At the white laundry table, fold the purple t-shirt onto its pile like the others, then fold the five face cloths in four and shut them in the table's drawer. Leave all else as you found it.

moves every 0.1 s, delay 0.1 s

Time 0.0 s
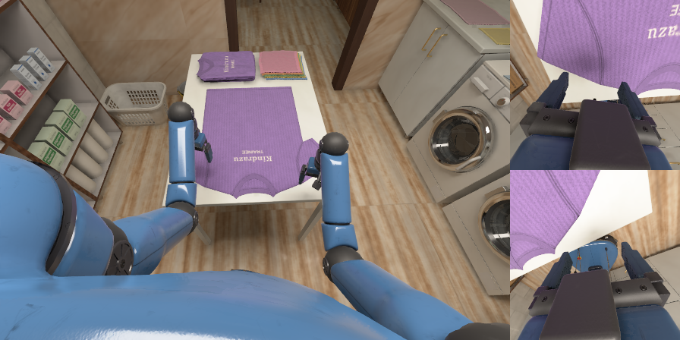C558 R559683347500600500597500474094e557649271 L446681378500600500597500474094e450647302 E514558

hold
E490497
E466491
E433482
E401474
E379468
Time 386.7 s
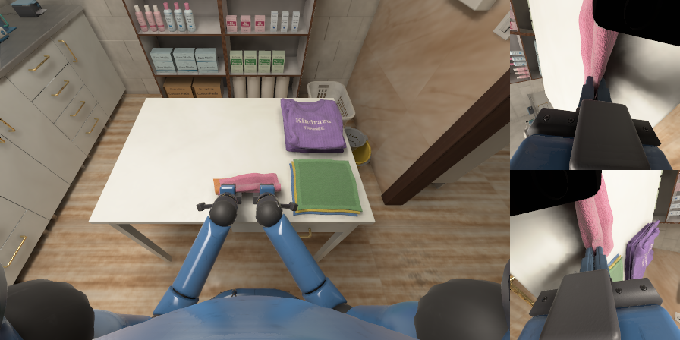C555 R513688356501567574501426567006e556658245 L480688356501567574499574433010e444658241 E500555

R500510482502500500500 L500510483502500500500
R500510483502500500500 L500510483502501500500
R500510484 L499510483502501500500
R500509486501500500500 L500509485502500500500
R501508487 L500507488502500500500
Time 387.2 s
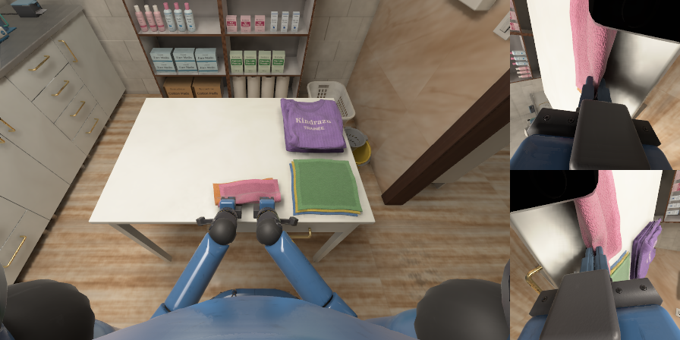C555 R513693347501565576501424565006e562657239 L480693347501565576499576435010e439656233 E500555

R501505491501500499500 L500505491
R500503494 L500503494
hold
hold
hold
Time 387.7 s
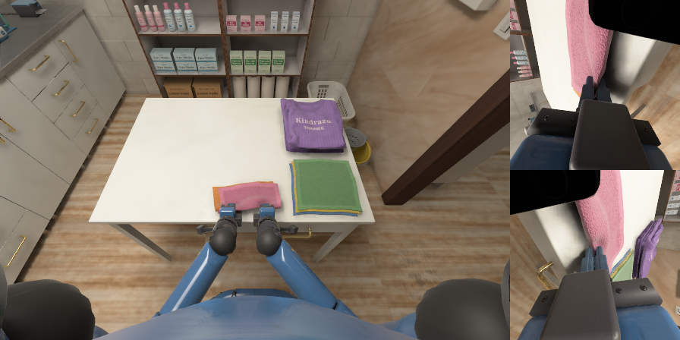C555 R513695343501564577500423564006e564657237 L480695344501564577499577436010e437656231 E500555

R500500500
R500500500500500501503 L500500500501500500509
R500499500 L500499500
R501498500500500500519 L500498500500500500516
R501497500 L499496500
R500496500500500500515 L500495500500500500509
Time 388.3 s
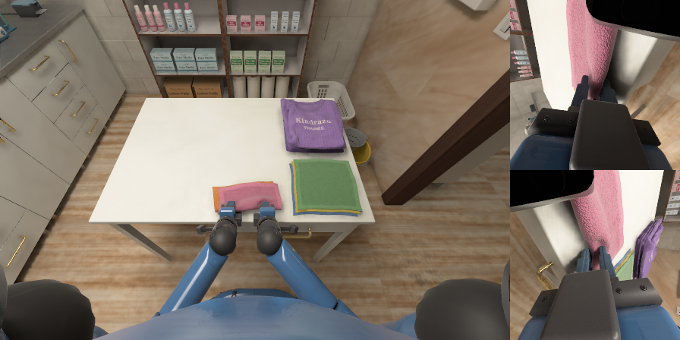C555 R513695343501564577501423564025e564657237 L480695344502564577499577436026e437656231 E500555

R499496499 L500496499
R500497499 L500497499
hold
R500499499
L500500499
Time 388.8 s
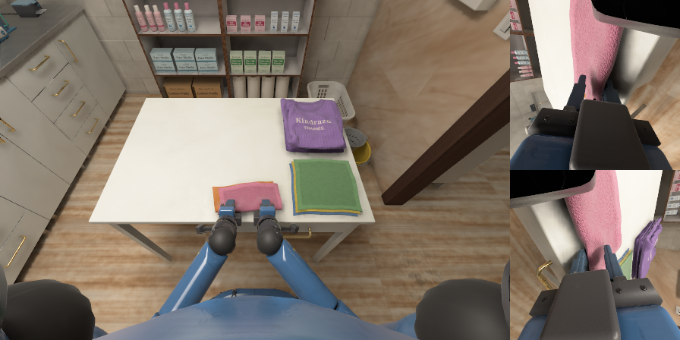C555 R513693343501564577501423564034e564657237 L480693344502564577499577436035e437656231 E500555

R500500498 L500500498
R500500495 L500499495
R500499492 L500498492
R500498488 L500498488499500500500
R500497485499500500500 L500498485498500500500
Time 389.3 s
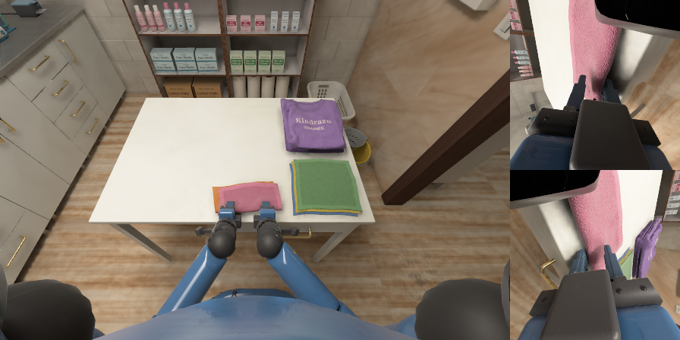C555 R513693339501564576501423564034e566656235 L480693340502565576499576435035e435655229 E500555

R500496484498500500500 L500497484498500500500
R500496485497500500500 L500496484498500500500
R500496488497500500500 L500495488498500500500
R500495492497500500500 L500495492497500500500
R502493497496500500500 L499494497495500500500
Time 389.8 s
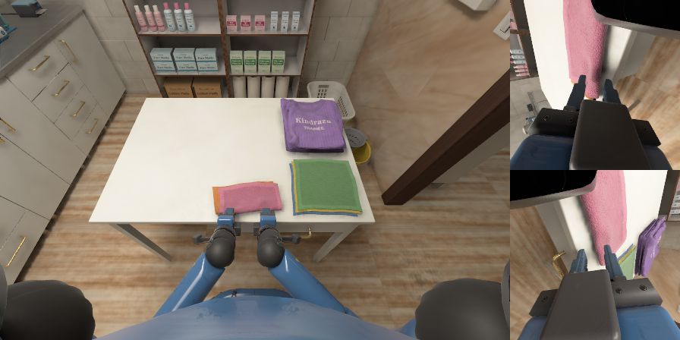C555 R513691332501568573501427568034e569656233 L480691333502568574499574432035e431654226 E500555

R503492501494500500504 L497492501493500500503
R505489504491500499500 L495489504491499500500
R507487506489501499507 L493487505490500501507
R508486507488501500500 L492486507488500500500
R509487507488500500508 L491487508487500500500
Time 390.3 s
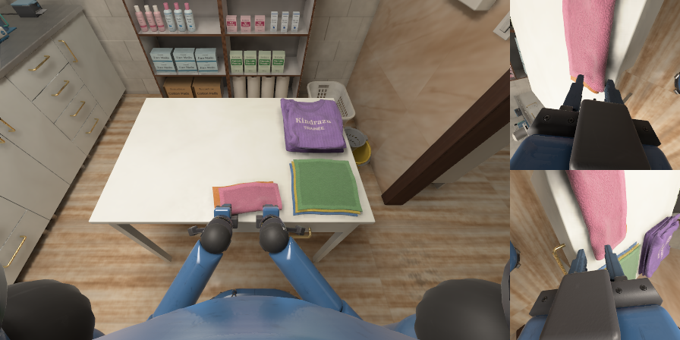C555 R516685334501580561501439580041e563657237 L477685335501580561499561420042e438656231 E500555

R509490507487499500500 L491490508487500500500
R509493509487500500503 L491493508488500500505
R509497511488500500500 L491497510488500500500
R509501513488500500503 L490501513488500500504
R510502517488500500500 L490503517487500500500
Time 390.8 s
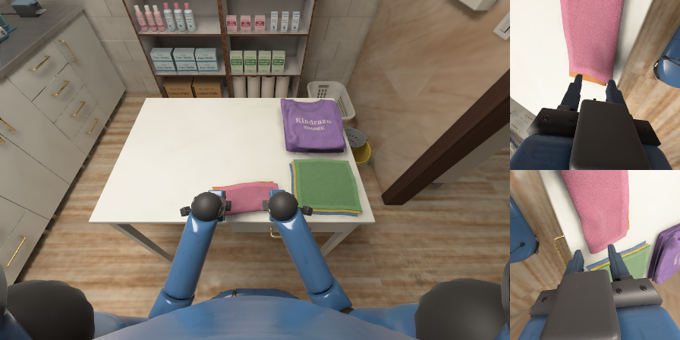C555 R521682340500592540501460592050e554658250 L472682340501591540499540409050e447658246 E500555

R510503520487501499503 L490503520487500501500
R510504521487501499500 L490503522487500501500
R510503522488500500500 L490503522488499500505
R509502520489500500500 L490503520489499500500
R508502517491500500503 L492502517491500500500
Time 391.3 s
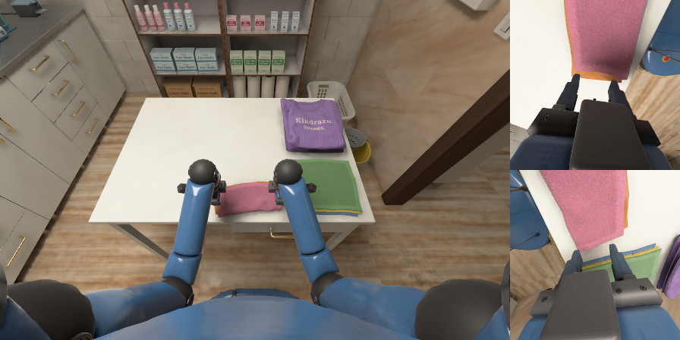C555 R527684351500598517501483598053e548655269 L466684351500598517499517402056e452655268 E500555

R506502512494500500500 L494501512494500500500
R504501508496500500500 L496501508496500500500
R501500504
hold
hold
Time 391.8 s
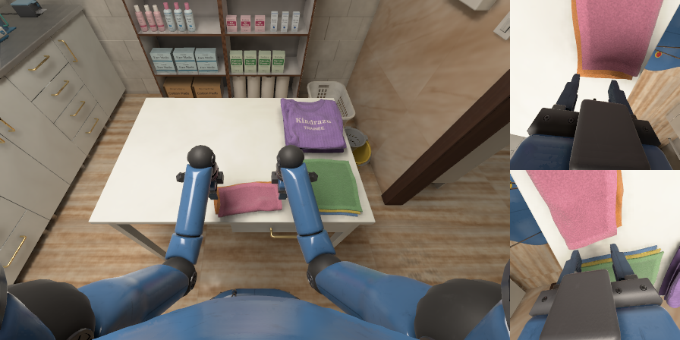C555 R529684355500599511501489599056e548653276 L465684356501599511499511401056e452654275 E500555

hold
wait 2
R501500501 L501500501
hold
hold
R500500500
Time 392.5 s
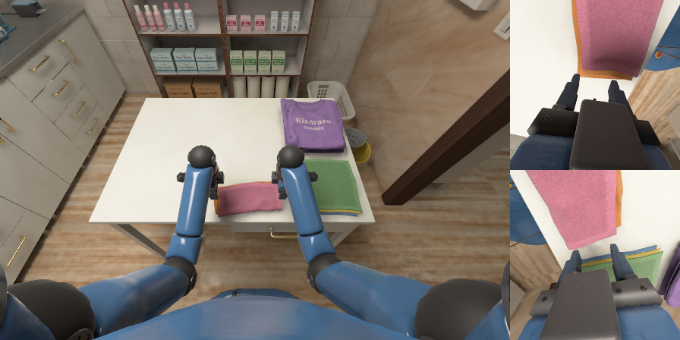C555 R529685355500599511501489599056e548653276 L465684356500599511499511401056e452653276 E500555

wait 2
R500501499499500500500 L499502499499499500500
R500503499499499500500 L498504499
R500505499499499500500 L497505499498497500500
R500507497498498500500 L496508498498496500500
R500509497497497499500 L495510497497495499500
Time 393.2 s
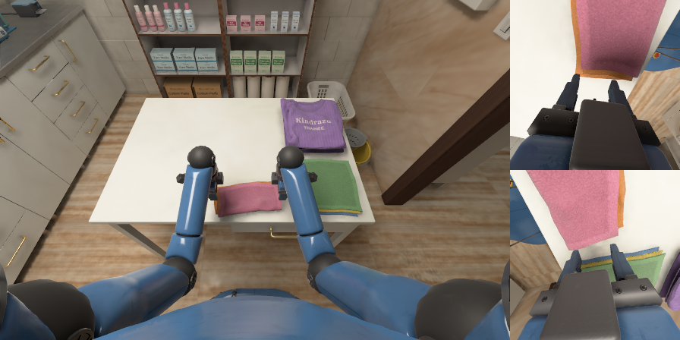C555 R529687354500600509499491600056e548653276 L464687355500600508503508400056e452653276 E500555

R500509497497497499500 L494511497497494499500
R499509497497498500500 L493511497497494500500
R499510496496498500500 L494511497497495500500
R500509497497498500500 L495510498497495500500
R500508497498498500500 L496509498498496500500
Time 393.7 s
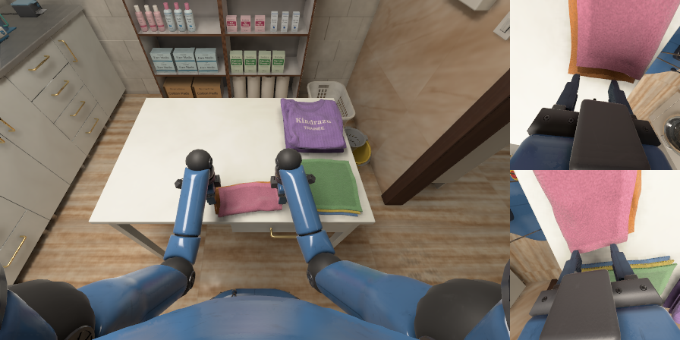C555 R529692353500600502494498600056e548653276 L460693354500600502514502401056e451654276 E500555

R500506497498498500500 L497506498498497500500
R500503498 L497504498
R500501500 L498501500500499500500
L500500500500499500500
hold
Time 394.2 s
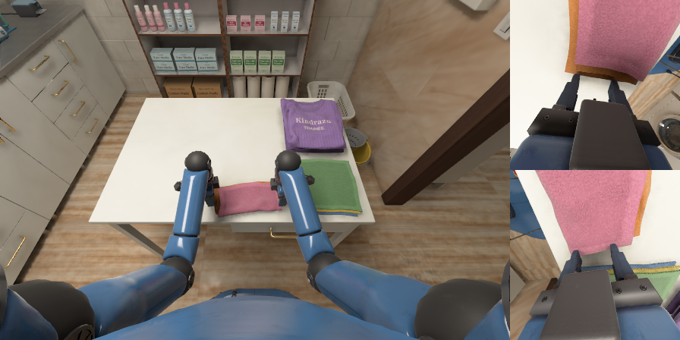C555 R529694352500600501493499600056e548653276 L459695354500600500517500402056e451654276 E500555

hold
R502500500 L501501499
R503502500 L502502499
R502503499 L501502500
R501504499 L500502500
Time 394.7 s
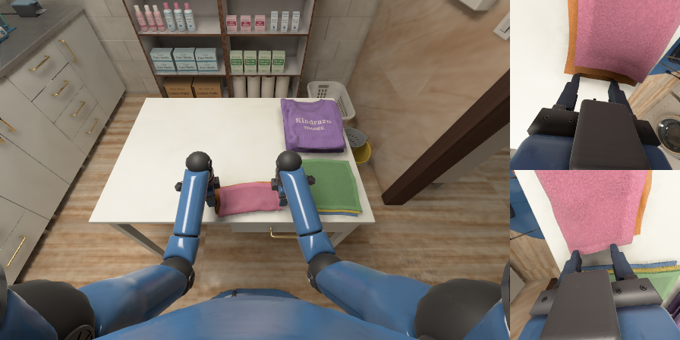C555 R529695352500600501493499600056e548653276 L460696353500600500517500402056e451654275 E500555

R500504500 L500503500
R500505500 L500504500
R500505500 L500503500
R500505500 L500502500
R500504500 L500502500
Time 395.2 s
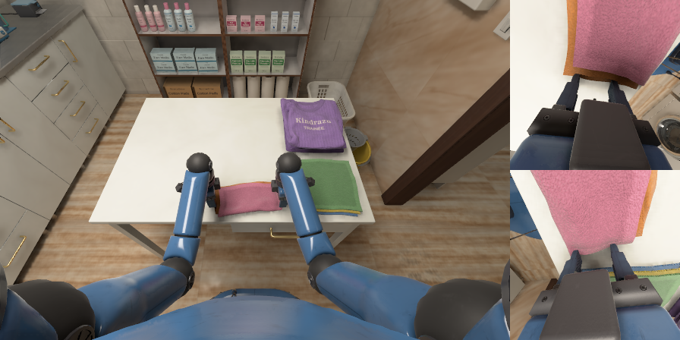C555 R530697352500600501493499600056e548653276 L460698354500600500517500402056e451654275 E500555

R500503500
R500503500
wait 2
L500501500
R500502500
L500502500
hold
R500501500 L498501500
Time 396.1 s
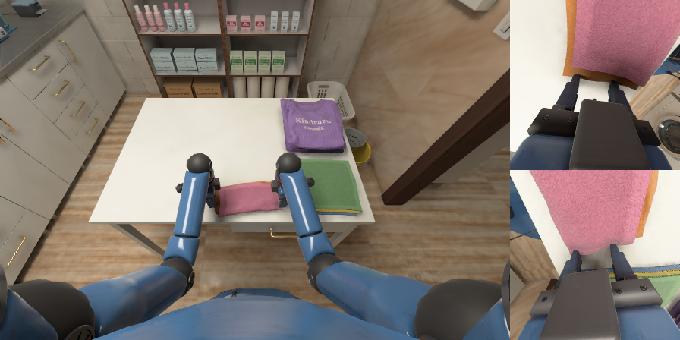C555 R529697353500600500493500600056e548653276 L460698354500600500517500402055e451654275 E500555

L496501500
R500502500 L494501500
L492501500
L490501499
L490500499
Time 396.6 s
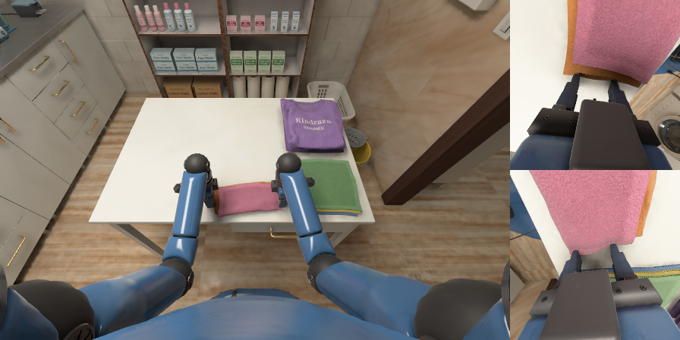C555 R529697352500600500493500600056e548653276 L457698353500600500517500402056e450654275 E500555

L491500500
L492500500
L493500500
L495500500
hold
